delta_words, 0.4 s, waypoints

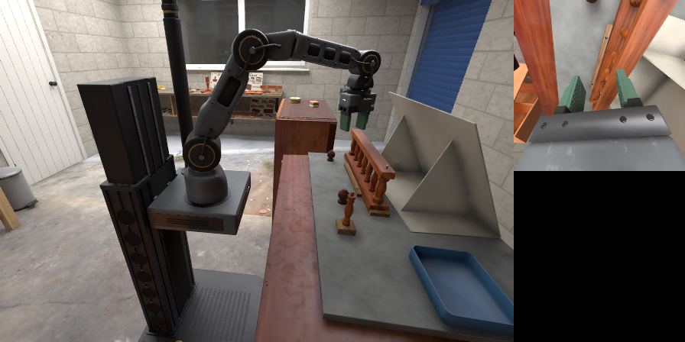R 317 212 764, 1 100 0, 96 -1 29, 51. Base. Camera 398, 0 44 90, 100 0 0

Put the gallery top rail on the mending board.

R right 34 down 20 near 62 cw 25 close 4 B500500500
